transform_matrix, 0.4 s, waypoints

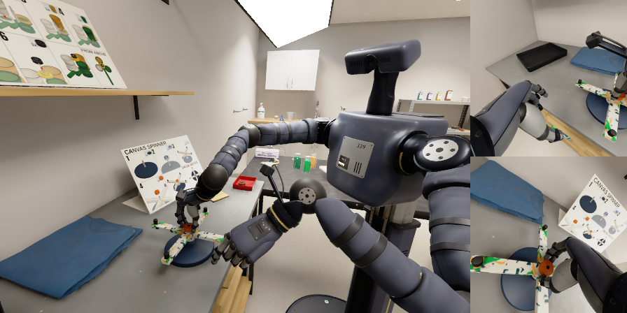R 655 -79 93, 1 -1 -100, 56 -83 1, 32, tips 15 23 124, 24 69 125, 6 71 125, -10 42 56, -22 42 51. L 570 141 152, 17 -47 -87, -94 -34 0, 55, tips 15 1 125, 15 -94 125, 6 -44 74, -10 -40 66, -22 -39 60. Camera 694 555 512, -28 -92 -28, -96 28 2
right matrix: 0.829 0.560 0.005 0.655 0.560 -0.829 -0.005 -0.079 0.001 0.007 -1.000 0.093; gripper: 0.032; thumb: 0.015 0.023 0.124; index: 0.024 0.069 0.125; middle: 0.006 0.071 0.125; ring: -0.010 0.042 0.056; little: -0.022 0.042 0.051
left matrix: 0.298 -0.939 0.172 0.570 -0.814 -0.343 -0.469 0.141 0.499 0.000 -0.866 0.152; gripper: 0.055; thumb: 0.015 0.001 0.125; index: 0.015 -0.094 0.125; middle: 0.006 -0.044 0.074; ring: -0.010 -0.040 0.066; little: -0.022 -0.039 0.060

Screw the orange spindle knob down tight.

right matrix: 0.154 0.988 0.005 0.652 0.988 -0.154 -0.005 -0.078 -0.004 0.005 -1.000 0.093; gripper: 0.039; thumb: 0.015 0.019 0.124; index: 0.024 0.073 0.125; middle: 0.006 0.073 0.125; ring: -0.010 0.041 0.061; little: -0.021 0.039 0.058
left matrix: 0.298 -0.939 0.172 0.569 -0.814 -0.344 -0.468 0.142 0.499 0.000 -0.867 0.152; thumb: 0.015 0.001 0.124; index: 0.015 -0.095 0.125; little: -0.021 -0.039 0.060
